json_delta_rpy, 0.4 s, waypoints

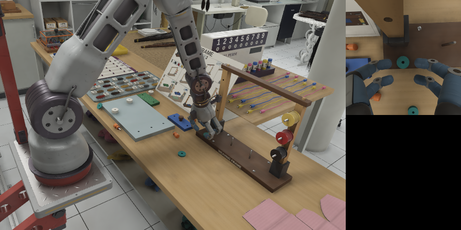R 801 -45 44, 32 0 -95, 0 -100 0, 40, tips 18 -28 131, 18 28 131, -18 28 130, -18 -28 131. Base. Camera 119 -678 648, 54 67 -51, 81 -59 8

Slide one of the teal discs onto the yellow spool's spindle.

{"arm": {"position": {"x": -0.5, "y": 1.5, "z": -29.7}, "rotation": {"roll": -0.2, "pitch": -0.5, "yaw": -0.1}, "thumb": {"thumb_x": 0.0, "thumb_y": 0.6, "thumb_z": -0.3}, "index": {"index_x": 0.0, "index_y": -0.1, "index_z": 0.4}, "middle": {"middle_x": 0.0, "middle_y": 0.5, "middle_z": -0.1}, "ring": {"ring_x": 0.0, "ring_y": -0.7, "ring_z": 0.2}}, "base": {"forward": 0.3, "left": 0.6, "turn_left": 0.0}}
